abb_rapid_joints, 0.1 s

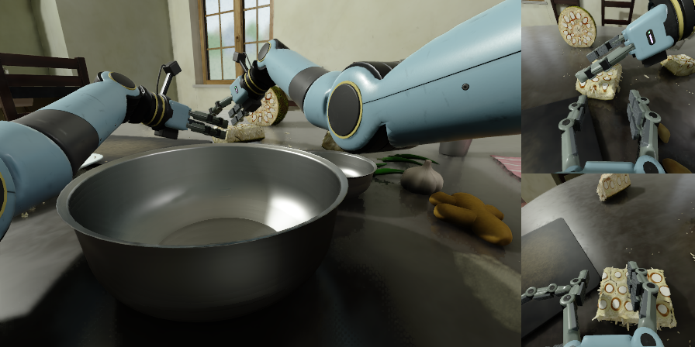R joints 78 1 43 29 -61 155, 872 -158 74, 71 41 -57, 42 -90 -13, 62. L joints 69 -18 45 43 -54 125, 792 -118 59, 53 -78 -34, -83 -56 0, 66. Torso joints 205. Camera 174 -30 156, 89 -31 -33, -33 -95 0
T_ROB_R: MoveAbsJ [78.1,1.1,42.9,29.2,-61.4,155.2], vmax, fine, tool0;
T_ROB_R: g_MoveTo 62.5;
T_ROB_L: MoveAbsJ [69.3,-17.9,45.1,42.8,-53.7,124.7], vmax, fine, tool0;
T_ROB_L: g_MoveTo 66.0;
Set_torso [205.1];

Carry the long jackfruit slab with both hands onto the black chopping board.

T_ROB_R: MoveAbsJ [78.2,1.2,42.1,29.5,-61.3,155.3], vmax, fine, tool0;
T_ROB_R: g_MoveTo 62.4;
T_ROB_L: MoveAbsJ [69.5,-17.9,44.8,42.9,-53.7,124.6], vmax, fine, tool0;
